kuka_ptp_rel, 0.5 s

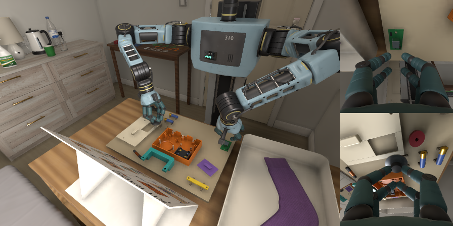R joints 99 59 -113 118 -85 55 68, 432 -152 80, 8 34 -94, -97 25 1, 18, tips 19 -16 131, 19 17 131, -19 6 127, -19 -6 127. L joints 108 34 -129 103 125 -75 141, 355 152 70, -47 0 -88, 1 -100 0, 20, tips 19 18 131, 19 -18 131, -19 -18 131, -19 18 131. Torso joints 631. Base. Camera 914 242 563, -67 -45 -59, -53 85 -4

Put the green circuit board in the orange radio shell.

R: PTP_REL {A1 -6.92, A2 -27.14, A3 7.86, A4 -34.14, A5 12.38, A6 18.07, A7 -46.31}
R: GRIP(2.8)
L: PTP_REL {A1 0.15, A2 0.05, A3 -0.01, A4 0.34, A5 -0.05, A6 0.10, A7 0.25}
L: GRIP(20.7)
